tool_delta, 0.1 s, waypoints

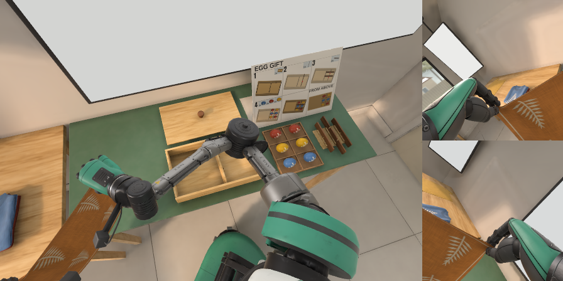R -307 574 177, -44 86 25, -75 -50 43, 0, tips 15 36 125, 25 48 125, 9 50 127, -10 43 56, -22 42 51. L -430 572 -64, -47 86 19, 80 51 -32, 0, tips 14 -38 125, 24 -48 125, 7 -50 127, -10 -43 56, -22 -42 51. Base. Camera 909, 1 89 46, 100 -1 0

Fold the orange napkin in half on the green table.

R499500500500500500500t501516494i497493497m497491495r500500500l501499500 L501500500502500500501t502484496i497507498m499509495r500500500l501501501 B500500500
